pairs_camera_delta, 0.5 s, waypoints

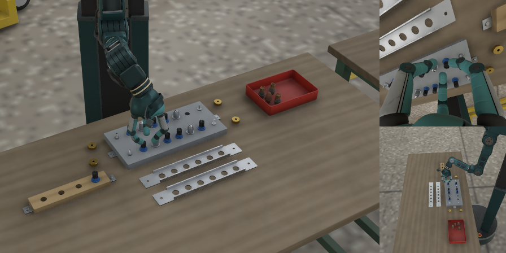R -120 28 1791, -3 78 63, -92 -26 28, 27, tips 0 -21 153, 19 11 153, -19 11 152. Base. Camera 1229, 4 -78 -63

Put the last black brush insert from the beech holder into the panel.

position x=-136 y=+78 z=-89 rotation rx=-1.3 ry=+27.7 rz=+22.6 thumb thumb_x=+0 thumb_y=+0 thumb_z=+0 index index_x=+0 index_y=+0 index_z=+0 middle middle_x=+0 middle_y=+0 middle_z=+0
